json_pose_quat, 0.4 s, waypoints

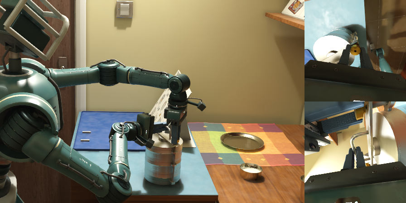R 550 132 214, 91 40 -8, -7 -2 -100, 7. L 569 51 196, 0 0 -100, -54 -84 0, 26. Base. Camera 91 -1306 797, 26 92 -31, 97 -26 5
{"right": {"position": [0.550, 0.132, 0.214], "rotation": [0.572, -0.610, 0.406, -0.368], "gripper": 0.007}, "left": {"position": [0.569, 0.051, 0.196], "rotation": [0.000, -0.959, 0.282, -0.002], "gripper": 0.026}, "base": [0.000, 0.000, 0.000]}

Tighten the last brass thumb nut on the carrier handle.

{"right": {"rotation": [0.572, -0.611, 0.406, -0.368], "gripper": 0.000}, "left": {"position": [0.569, 0.050, 0.196], "rotation": [0.001, -0.982, -0.190, -0.001], "gripper": 0.041}}
